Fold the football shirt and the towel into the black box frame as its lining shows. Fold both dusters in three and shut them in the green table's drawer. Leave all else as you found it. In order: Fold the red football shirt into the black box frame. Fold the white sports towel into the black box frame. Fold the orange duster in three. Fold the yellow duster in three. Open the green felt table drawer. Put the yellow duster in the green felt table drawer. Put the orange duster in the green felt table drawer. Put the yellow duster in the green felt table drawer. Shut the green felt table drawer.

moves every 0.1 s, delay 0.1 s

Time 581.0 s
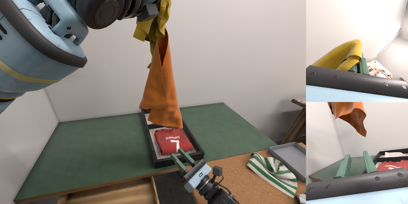C530 R523614347437473573575501566033e598628241 L511487357556491582575465444004e422536287 E488530

hold
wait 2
R501495507505498498500
R501489514509497497500
R501487517511496497500
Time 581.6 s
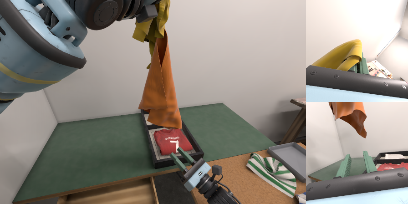C530 R523612351434470569574495568033e599627246 L511487357556491582575465445004e422537287 E488530

R500488516511496497500
R500488516511496497500
R500488516512496496500
R501488516512496496500
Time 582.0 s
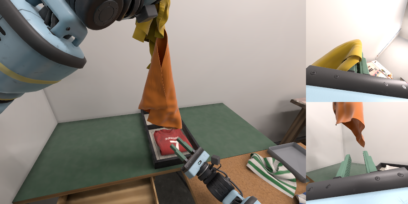C530 R523606358429462559569479570033e599625257 L511487357556491582575465445004e422537287 E488530

R501489515510496497500
R500494509506497498500
R500498502
hold
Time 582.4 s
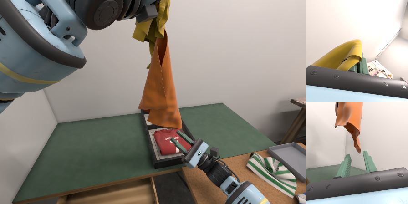C530 R523603362425458552565470570033e599622264 L511487357556491582575465445004e422537287 E488530

hold
hold
hold
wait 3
R499499502500500500507
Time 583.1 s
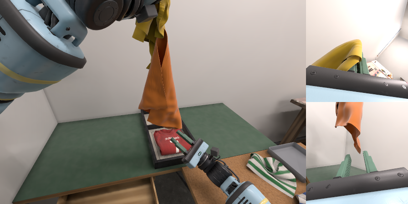C530 R523603361425458552565470570033e599622264 L511487357556491582575465445004e422537287 E488530

R495495508
R490491513
R487491513
R485492511
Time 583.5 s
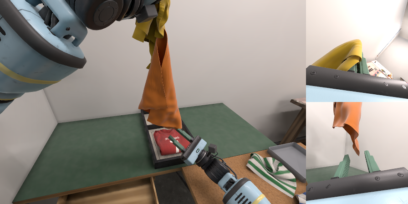C530 R521601365425458552565470570040e597622267 L511487357556491582575465445004e422537287 E488530

R485492510
R486493509
R491496505
hold
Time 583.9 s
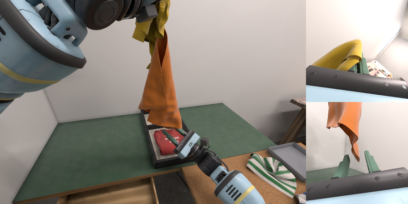C530 R514597369425458552565470570040e592621273 L511487357556491582575465445004e422537287 E488530

hold
R501500500500500499460
hold
R500500500500500500500
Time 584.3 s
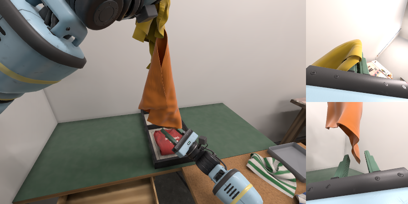C530 R514597369425459552565470570030e593621273 L511487357556491582575465445004e422537287 E488530

hold
hold
hold
hold
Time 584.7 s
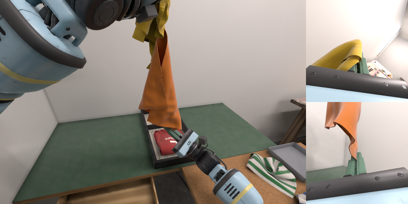C530 R514597369425459552565470570002e593621273 L511487357556491582575465445004e422537287 E488530

hold
hold
hold
hold
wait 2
